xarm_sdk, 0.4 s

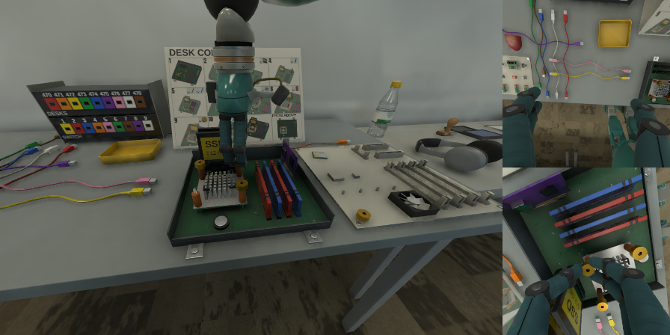R 486 -29 73, 1 0 -100, -96 29 -1, 8, tips 0 -13 145, 12 12 146, -12 12 147. L 511 371 313, 0 1 -100, 0 -100 -1, 126, tips 0 75 145, 12 -74 147, -12 -74 147. Base. Head -8 33. Camera 196 -13 235, 83 -12 -54, -14 -99 0
right.set_servo_cartesian([486.4, -29.3, 72.6, -179.6, 0.0, -107.0])
right.set_gripper_position(54)
right.move_thumb(0.0, -13.1, 145.0)
right.move_index(11.5, 11.8, 146.1)
right.move_middle(-11.5, 12.2, 146.6)
left.set_servo_cartesian([511.4, 371.4, 313.4, -179.7, -0.1, -0.1])
left.set_gripper_position(850)
left.move_thumb(0.0, 75.1, 145.4)
left.move_index(11.5, -74.1, 146.5)
left.move_middle(-11.5, -74.1, 146.5)
base.move(0.0, 0.0, 0.0)
head.move(-8.1, 32.9)

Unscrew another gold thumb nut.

right.set_servo_cartesian([486.1, -30.0, 73.0, -179.6, 0.0, -123.8])
right.set_gripper_position(102)
right.move_thumb(0.0, -17.3, 145.6)
right.move_index(11.5, 15.8, 146.5)
right.move_middle(-11.5, 16.1, 146.9)
left.set_servo_cartesian([511.2, 371.5, 313.1, -179.7, -0.1, -0.1])
base.move(-0.1, -0.1, 0.0)
